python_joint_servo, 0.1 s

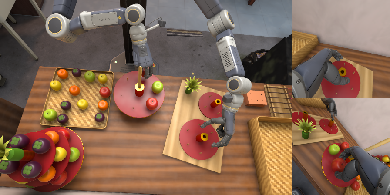R joints 3 62 -79 100 29 -90 67, 422 104 165, 0 1 -100, 94 35 0, 45, tips 15 16 124, 24 76 126, 6 76 125, -10 42 56, -22 42 51. L joints 52 60 -64 47 78 -39 20, 695 398 122, 33 -55 -77, -86 -51 0, 70, tips 15 -4 125, 24 -89 126, 7 -89 125, -10 -41 66, -22 -39 60. Torso joints 616. Base. Camera 820 94 809, -37 3 -93, -6 100 6
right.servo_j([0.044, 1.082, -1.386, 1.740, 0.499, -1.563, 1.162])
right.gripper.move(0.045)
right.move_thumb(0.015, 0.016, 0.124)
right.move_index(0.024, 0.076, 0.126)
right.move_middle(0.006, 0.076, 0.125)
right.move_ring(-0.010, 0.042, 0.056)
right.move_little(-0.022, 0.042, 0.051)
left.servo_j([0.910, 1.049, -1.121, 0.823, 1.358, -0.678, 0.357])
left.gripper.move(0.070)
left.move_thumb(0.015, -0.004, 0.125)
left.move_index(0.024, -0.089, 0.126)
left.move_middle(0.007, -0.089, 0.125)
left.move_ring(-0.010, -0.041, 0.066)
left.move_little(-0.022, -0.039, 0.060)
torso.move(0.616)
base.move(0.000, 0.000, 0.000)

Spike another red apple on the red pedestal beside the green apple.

right.servo_j([0.043, 1.081, -1.386, 1.739, 0.498, -1.562, 1.162])
right.gripper.move(0.031)
right.move_thumb(0.017, 0.043, 0.118)
right.move_index(0.022, 0.062, 0.123)
right.move_middle(0.006, 0.061, 0.121)
right.move_ring(-0.010, 0.043, 0.056)
right.move_little(-0.021, 0.041, 0.052)
left.gripper.move(0.069)
left.move_index(0.023, -0.089, 0.126)
left.move_ring(-0.010, -0.040, 0.066)
left.move_little(-0.021, -0.039, 0.060)
